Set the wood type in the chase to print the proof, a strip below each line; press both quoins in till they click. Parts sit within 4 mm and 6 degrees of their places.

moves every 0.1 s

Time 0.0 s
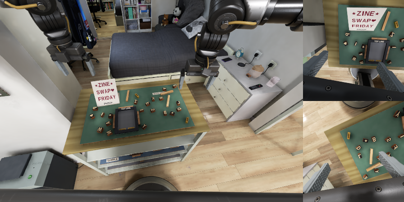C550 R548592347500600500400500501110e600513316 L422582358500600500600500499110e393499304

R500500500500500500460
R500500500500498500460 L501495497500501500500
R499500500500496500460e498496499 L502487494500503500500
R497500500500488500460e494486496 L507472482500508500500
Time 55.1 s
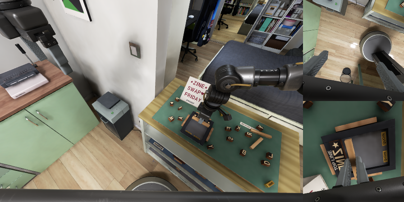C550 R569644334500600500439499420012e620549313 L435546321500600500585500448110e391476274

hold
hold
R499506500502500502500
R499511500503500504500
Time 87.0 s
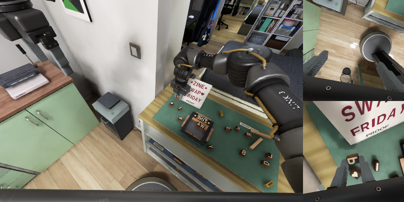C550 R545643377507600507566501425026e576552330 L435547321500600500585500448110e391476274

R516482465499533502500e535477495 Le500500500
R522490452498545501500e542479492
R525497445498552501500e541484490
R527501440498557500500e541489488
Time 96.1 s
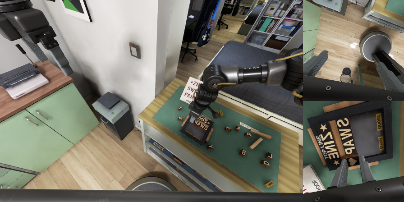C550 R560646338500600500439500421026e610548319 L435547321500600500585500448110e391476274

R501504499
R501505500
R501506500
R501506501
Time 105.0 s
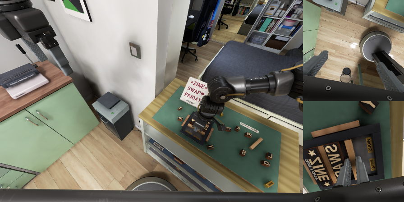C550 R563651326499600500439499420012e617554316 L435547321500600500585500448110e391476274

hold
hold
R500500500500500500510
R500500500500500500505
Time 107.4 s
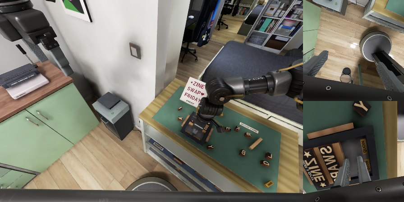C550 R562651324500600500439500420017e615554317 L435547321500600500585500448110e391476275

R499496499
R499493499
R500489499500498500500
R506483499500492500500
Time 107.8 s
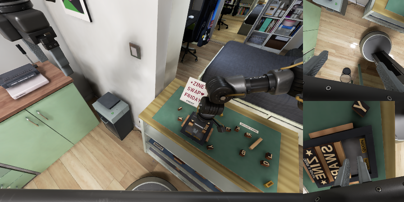C550 R562648323500600500440500420017e615552317 L435547321500600500585500448110e391476274

R514479500500483500521
R526481502500470500500
R536486502500458500500e530484478
R544493502500449500500e534488473
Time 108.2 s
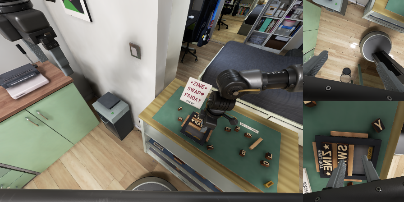C550 R569642324500600500465500406037e624546311 L435547321500600500585500448110e391476275

R546497503500445500500e534492471
R547500503500443500500e532497470
R548501503500442500500e529496470
R547502503500443500500
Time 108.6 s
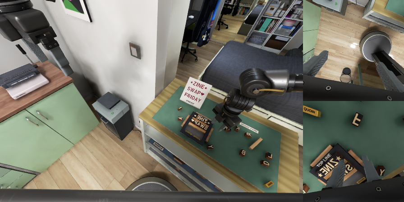C550 R587641325499600500538500408038e636543299 L435547321500600500585500448110e391476275

R546503503500444500500
R540508502501451500500
R533512502501459500500
R521512501500474499500
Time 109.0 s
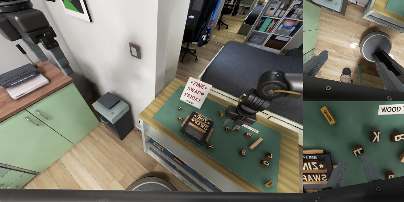C550 R605643326499600500592501460038e644544290 L435547321500600500585500448110e390476275

R511510501500486499500
R503506500
R501502500500498500500
hold
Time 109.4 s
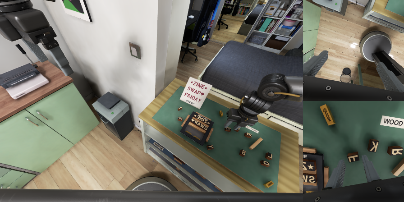C550 R608646326500600500596500472038e645546289 L435547321500600500585500448110e391476274

hold
hold
R499503500
R499506499
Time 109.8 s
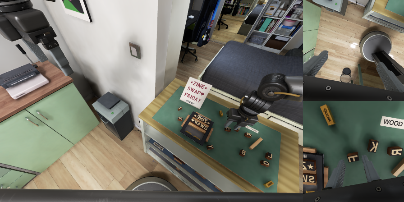C550 R608646327500600500596500473038e645546289 L435547321500600500585500448110e391476274

R499510499
R500511499e501512499 Le500500499
R500510499
R501506500
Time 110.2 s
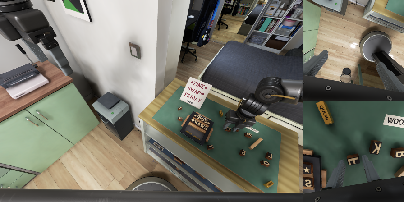C550 R608650326500600499596500473038e645550289 L435547321500600500585500448110e391476274

R500502500
hold
hold
R500500500500500500476
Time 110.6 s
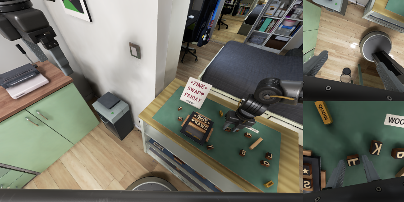C550 R608651326500600500596500473038e645550289 L435547321500600500585500448110e391476274

hold
hold
hold
hold
hold
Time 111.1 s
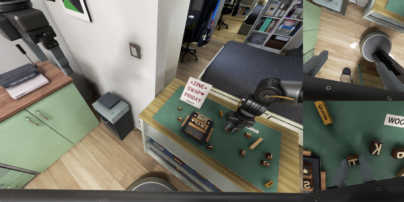C550 R608651326500600500596500473026e645550289 L435547321500600500585500448110e391476274

R500495500
R500490500
R499483500500502500500
R496479499500506500500
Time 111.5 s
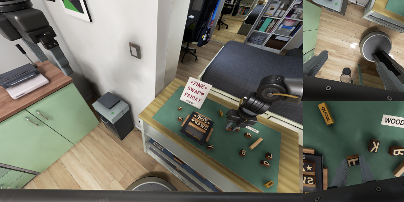C550 R608646326500600500596500471026e645548289 L435547321500600500585500448110e391476274

R489478498500515500500
R482482497500525500500
R474489495500537500500
R468495494500547500500e487498517
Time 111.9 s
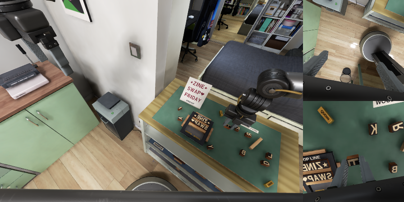C550 R600640325500600500578501437026e644546290 L435547321500600500585500448110e391476274

R465499492499552500500e484498521
R463500492499553500500
R462500492500554500500
R463500492500555500500
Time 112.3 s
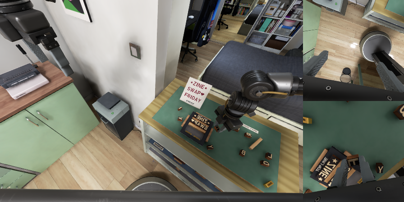C550 R585641322500600500516500401026e637546299 L435547321500600500585500448110e391476274

R464500493500553500500
R465501493499552500500e475501524
R470504494500545501500
R476506495500536501500
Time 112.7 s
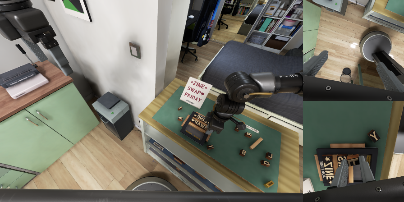C550 R574641319500600500458500409026e628547308 L435547321500600500585500448110e391476274

R485507496500523500500
R493506498499512500500
R498504499
hold
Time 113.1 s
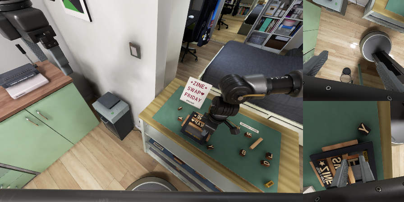C550 R570643318500600499439499421026e625550310 L435547321500600500585500448110e391476274

R500500500501500500500
hold
R500500500
hold
R500502500
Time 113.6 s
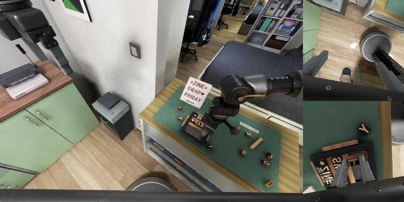C550 R570643318500600500439500421026e625550310 L435547321500600500585500448110e391476274

R500505501
R500509502
R500512501
R500513501
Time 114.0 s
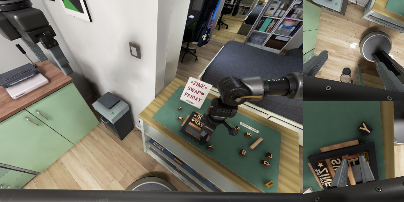C550 R570646319500600500439500420026e624552311 L435547321500600500585500448110e391476274

R501511500
R502508500
R503504500
hold
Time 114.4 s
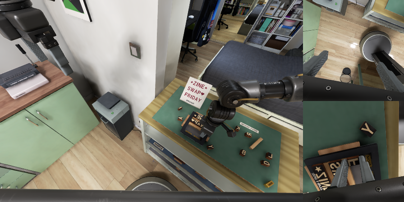C550 R570650319499600500439500420026e625555310 L435547321500600500585500448110e391476274

hold
R502500499500500500510
R502500499500500500505
hold
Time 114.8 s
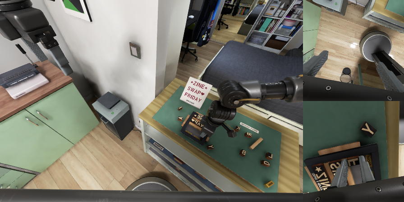C550 R571650319499600500439500420031e625555310 L435547321500600500585500448110e391476274

hold
R500499500
R500495500
R502490500500498500500
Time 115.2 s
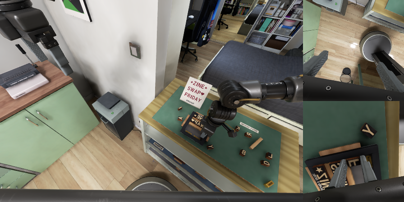C550 R571649319499600500439500420031e625554310 L435547321500600500585500448110e391476274

R509484500500492500500
R519479500500484500507
R534479499500472500500e527481475
R547483499500461500500e536484464
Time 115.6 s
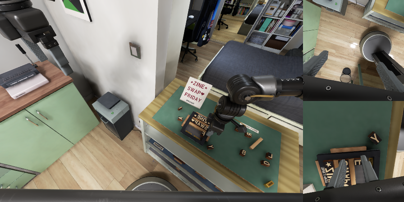C550 R576643319499600500452500412033e632549304 L435547321500600500585500448110e391476274

R557490498500453500500e539490456
R561496497500449500500e538496452
R564499498500446500500e535498451
R564501498501446499500e528500454
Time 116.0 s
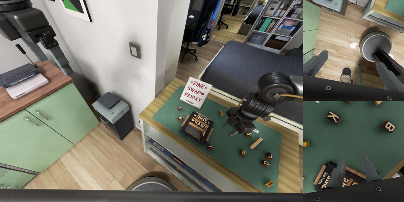C550 R601639318499600500523500403038e647546286 L435547321500600500585500448110e391476274

R563502498501447499500
R560505498500449499500
R551510498500455500500
R540514499500464500500
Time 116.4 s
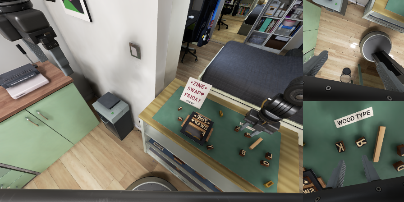C550 R625642317499600499579500438038e654548271 L435547321500600500585500448110e391476275

R525514499501477500500
R513510500501488499500
R504505500
R500502500
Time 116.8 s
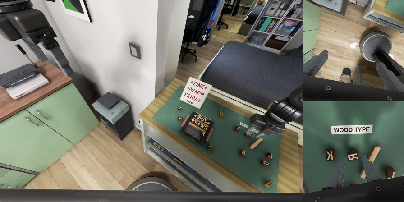C550 R632646317499600500590501457038e655549268 L435547321500600500585500448110e391476274

hold
R500500500
hold
R500501500
R499504500
R499508500
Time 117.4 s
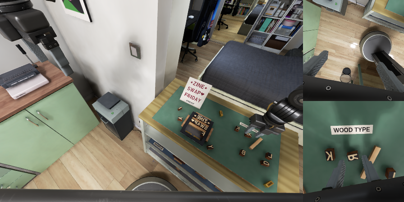C550 R632647317500600500590500457038e655550269 L435547321500600500585500448110e391476274

R500511500
R500511500
R500508500
hold
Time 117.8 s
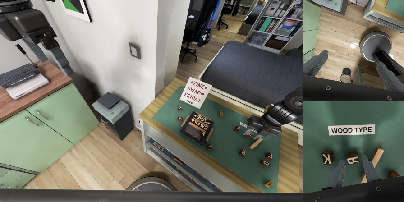C550 R631651317500600500590500457038e655551270 L435547321500600500585500448110e391476274

R500501500
hold
R500500499500500500476
hold
R500500500
hold
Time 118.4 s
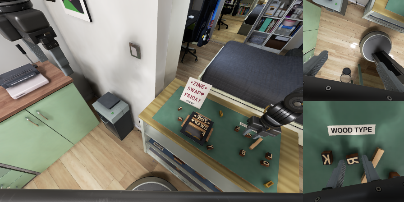C550 R631651317500600500590500457038e655551270 L435547321500600500585500448110e391476274

hold
hold
hold
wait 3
R500494500
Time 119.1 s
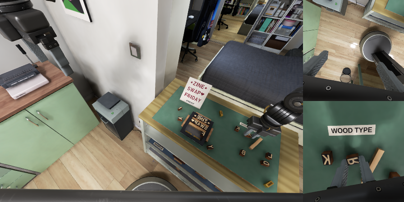C550 R631651317500600500590500457026e655551270 L435547321500600500585500448110e391476274

R499488500500501500500
R495480500500504500500
R489476500500508500500e500489501 Le501500500
R474476502500519500500
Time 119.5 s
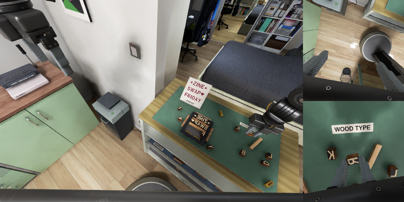C550 R630646317500600500589500454026e655549269 L435547321500600500585500448110e391476274

R459480504499532500500
R445488504499542500500
R437495505499548500500
R434499505500551500500e473496548
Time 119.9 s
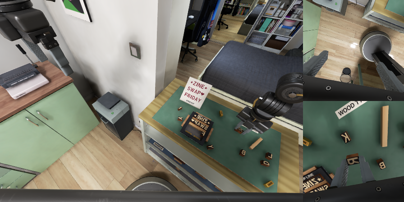C550 R610639319500600500553500415026e650546280 L435547321500600500585500448110e391476274

R433500505500552501500
R432500504500553501500
R433501504499553501500
R436503504500550500500
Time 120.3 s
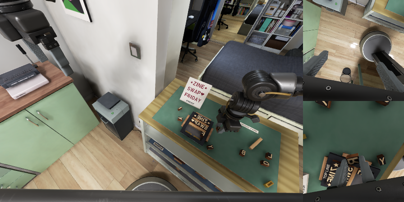C550 R587639320500600500494500400026e636547300 L435547321500600500585500448110e391476274

R444508504500545500500e455507541
R460510503500532500500e466507529
R477510501500520501500e481508515
R489506500500509501500e491505507
